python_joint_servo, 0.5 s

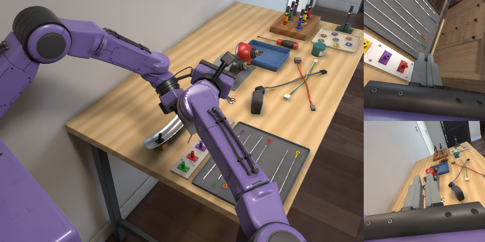R joints 84 30 103 101 -4 57 71, 667 10 298, 92 38 -5, 36 -90 -25, 11. L joints 134 -11 0 84 91 -80 121, 563 18 121, -3 -78 -62, -76 -38 52, 4. Torso joints 648. Camera 61 -434 742, 53 53 -66, 70 -71 0
right.servo_j([1.474, 0.528, 1.804, 1.761, -0.075, 1.001, 1.246])
right.gripper.move(0.011)
left.servo_j([2.346, -0.186, 0.000, 1.466, 1.580, -1.391, 2.112])
left.gripper.move(0.004)
torso.move(0.648)

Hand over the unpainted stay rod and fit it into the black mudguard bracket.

right.servo_j([1.474, 0.526, 1.803, 1.761, -0.077, 1.004, 1.247])
right.gripper.move(0.036)
left.servo_j([2.346, -0.186, 0.000, 1.465, 1.579, -1.391, 2.112])
left.gripper.move(0.000)
